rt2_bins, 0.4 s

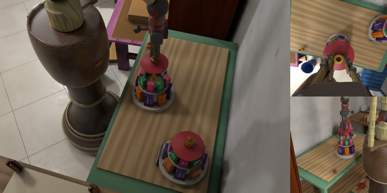R 475 127 1087, 0 0 -100, 65 -76 0, 33. Base. Camera 956 -513 1986, -35 42 -84, 76 65 0

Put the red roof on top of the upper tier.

0 128 128 120 128 128 128 194 128 128 128
